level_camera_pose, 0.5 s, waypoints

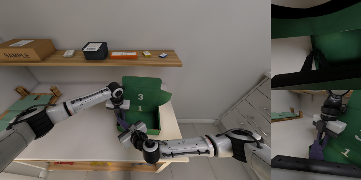R -91 521 286, -57 43 70, 78 0 63, 0. L -95 588 345, 0 100 0, 99 0 -10, 25. Base. Head 0 44. Camera 1375, 0 69 72, 100 0 0
R477630322443543570578500563000 L476647336500600500599500490025 B500500500 E500500

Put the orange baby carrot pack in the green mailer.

R490622320444547568578500563000 L476633336500600501599500489025
